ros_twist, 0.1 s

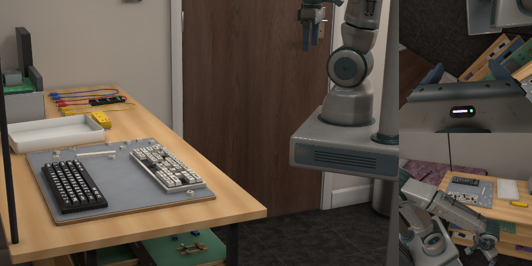R 235 -255 280, 0 0 -100, 0 100 0, 110. Base. Camera -236 1794 646, 37 -88 -31, -92 -39 0

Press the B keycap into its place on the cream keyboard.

twist: {linear: {x: 0.000, y: 0.000, z: 0.000}, angular: {x: 0.00, y: 0.00, z: 0.00}}
gripper: {position: 0.110}
cmd_vel: {linear: {x: 0.087, y: 0.002}, angular: {z: 0.45}}
